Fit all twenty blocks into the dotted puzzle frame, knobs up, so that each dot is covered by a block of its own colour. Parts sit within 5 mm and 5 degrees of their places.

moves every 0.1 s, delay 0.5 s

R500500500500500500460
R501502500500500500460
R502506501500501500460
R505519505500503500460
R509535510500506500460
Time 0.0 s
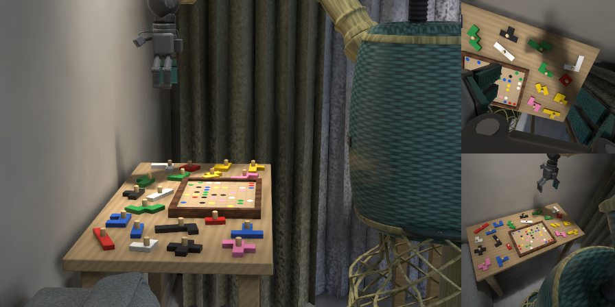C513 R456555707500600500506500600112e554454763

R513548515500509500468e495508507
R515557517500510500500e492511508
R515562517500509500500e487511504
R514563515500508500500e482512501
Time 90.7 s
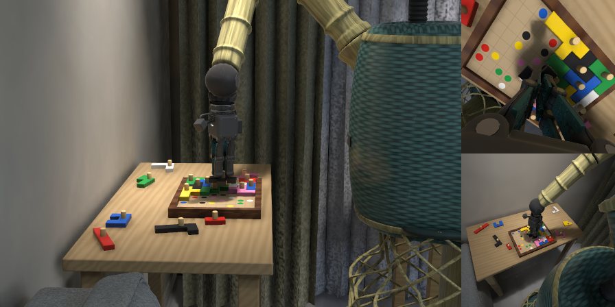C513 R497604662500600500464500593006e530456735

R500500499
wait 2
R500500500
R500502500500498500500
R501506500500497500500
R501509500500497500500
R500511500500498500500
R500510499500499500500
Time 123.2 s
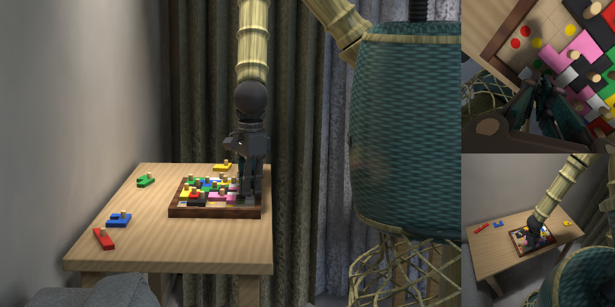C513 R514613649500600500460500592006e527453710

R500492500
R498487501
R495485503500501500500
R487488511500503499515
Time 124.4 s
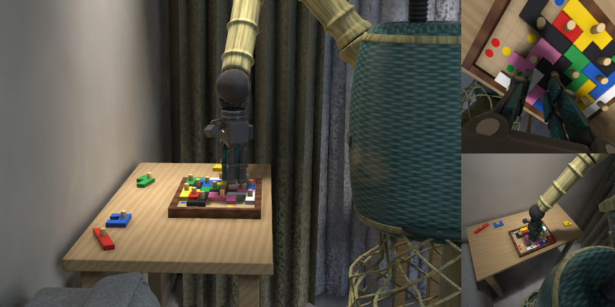C513 R501607660500600500470500595028e529454726

R452500538501511500500
R451501540501512500500
R452501539500512501500e494516515
R455502536501511501500e492517513
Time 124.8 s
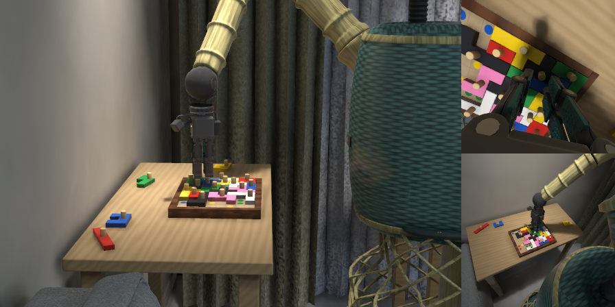C513 R480607677500600499488501599028e529461742

R461505532501509501500
R470507523501507501500
R483505512501504501500
R492502505501502501500
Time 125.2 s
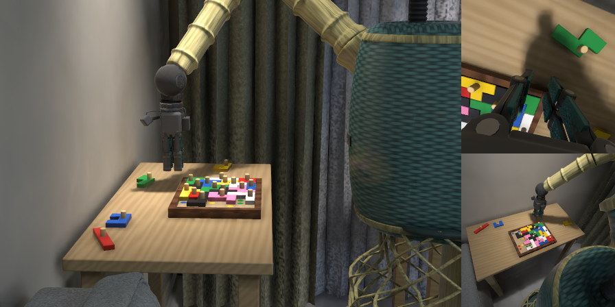C513 R459607694501600500506500600028e526468752

hold
hold
hold
hold
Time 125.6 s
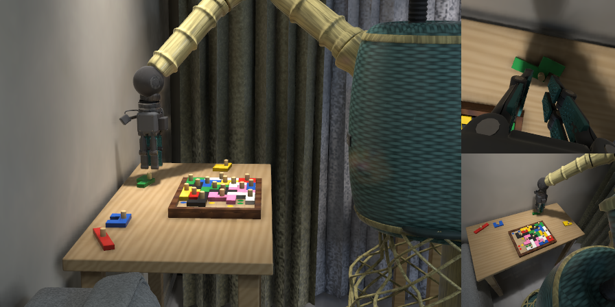C513 R444609707501600500518500598028e523475756

hold
R500499499
hold
hold
hold
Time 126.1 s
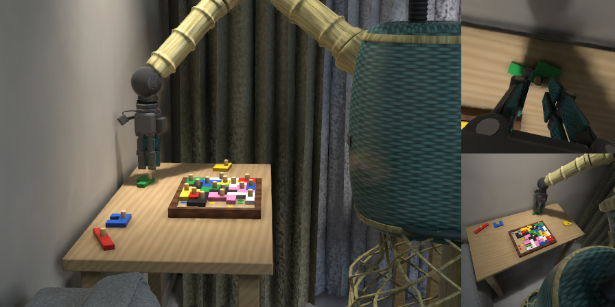C513 R443610708500600500519500598028e522476756

R500506499
R500513499500500500495
R500515500
R500514500500500500496e495508502
R500509500e497506503
R500505500500500500480
hold
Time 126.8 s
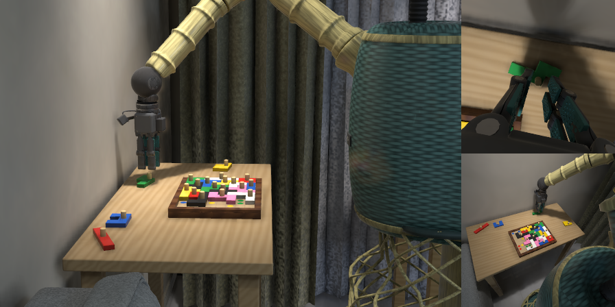C513 R443610707500600500519500598028e521476755

hold
hold
R501499499
R502495497500498500500
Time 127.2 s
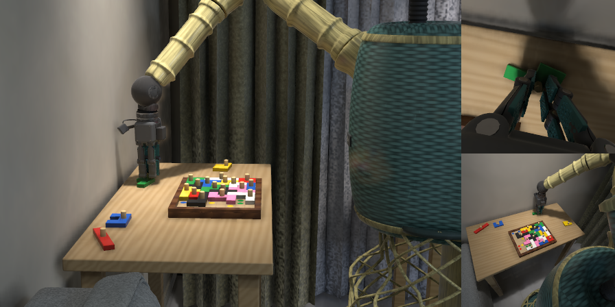C513 R443616707500600500519500598020e519479755

R505488494500493500500
R512476487500482500500
R520468479500471500500e518489512
R525471473500462500500e516493514
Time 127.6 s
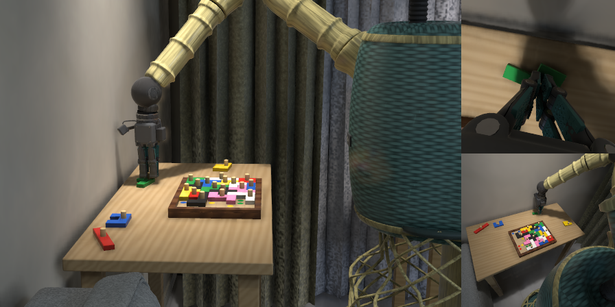C513 R443617707500600500519500598006e518479755

R528481470500457500500e510498512
R529491468500456499500e503503509
R530497467500455499500e499507507
R530500467499455499500e496508505
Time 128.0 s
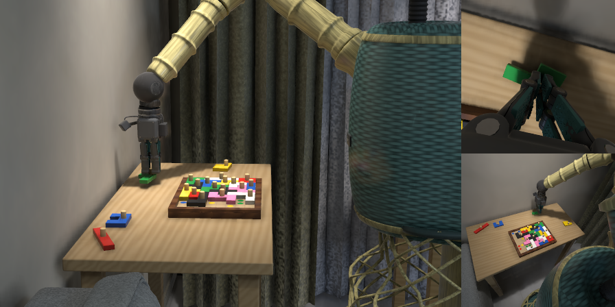C513 R445611704500600500505500600006e521477756

R530500467499455499500e494508502
R530500468500455500500e493508500
R530500467500455500500e492508498
R530500467499455500500e491508496
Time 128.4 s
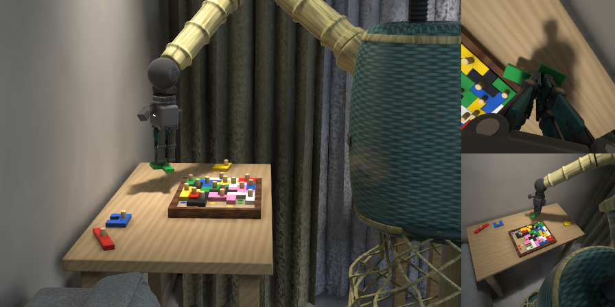C513 R457602691499600501446499584006e526475761

R530500468499455499500e489508494
R530500468500454499500e487509492
R530500467500454500500e487509489
R530500467499455500500e487508488
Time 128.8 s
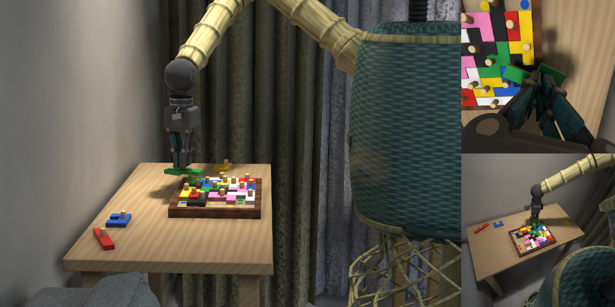C513 R471602677500600501404499529006e524478762

R530500467499455499500e485508485
R530500468500456499500e484508482
R530501468500456500500e483509480
R526502471499460500500e484509481
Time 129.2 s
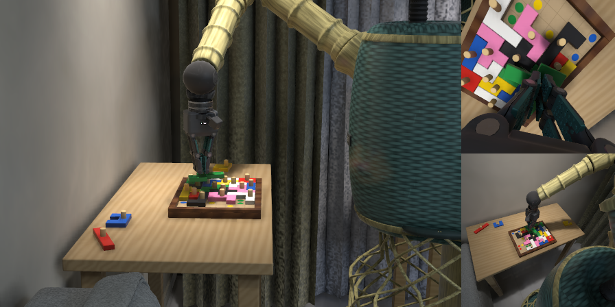C513 R484602663500600501408500461006e519481758

R522504476499466499500e486509482
R514504485500478499500e491507488
R507502492500489500500e495504494
R503500497
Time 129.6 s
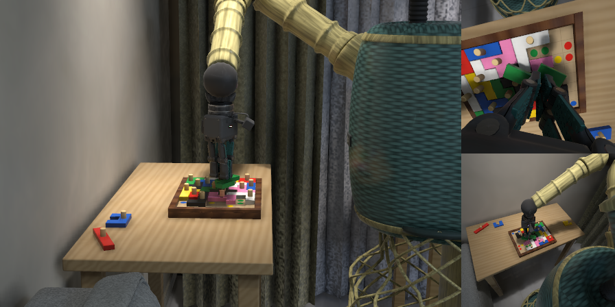C513 R497602648500600501455501411006e513484751

hold
hold
hold
R500500500
